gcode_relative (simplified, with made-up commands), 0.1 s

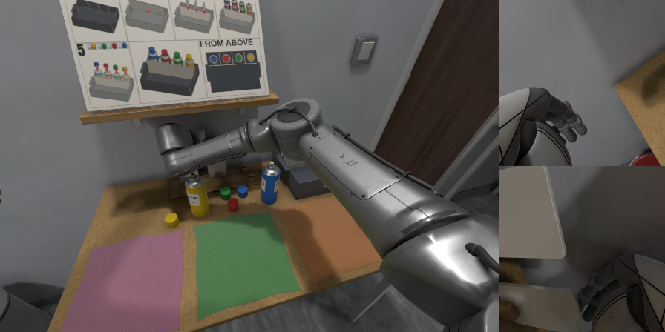R 767 -77 109, 1 -73 -68, 100 1 0, 28, tips 15 28 134, 25 72 135, 6 73 135, -11 73 131. L 488 398 248, -3 14 -99, -99 -15 1, 69, tips 12 -8 134, 25 -93 135, 6 -93 135, -11 -94 131. Base. Head -15 38. Camera 139 -20 544, 76 -21 -62, -26 -97 0

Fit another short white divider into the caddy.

T1 G91 G1 X0.2 Y2.6 Z-0.9 A0.0 B0.0 C0.0 S28.0
T2 G91 G1 X0.0 Y0.0 Z0.0 A0.0 B0.0 C0.0 S69.2
